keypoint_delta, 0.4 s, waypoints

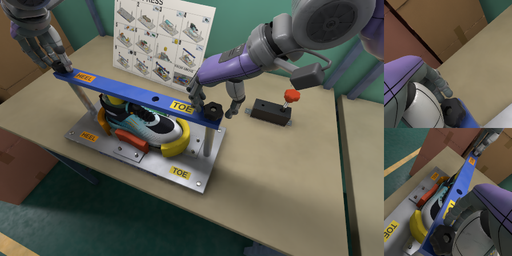R 45 275 245, 0 100 0, -94 0 35, 49, tips 15 15 124, 21 78 126, 4 78 125, -13 79 122. L -341 273 401, 0 100 0, 86 0 -51, 49, tips 15 -15 124, 22 -79 126, 4 -78 126, -12 -79 122. Base. Head 0 54. Camera 492, 0 81 58, 100 0 0

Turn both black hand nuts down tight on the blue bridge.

R499500499491500504512501497t500508500i500492500m500493500r500492500 L500501499489499506509499494t500492500i499508499m500508499r500507500 B500500500
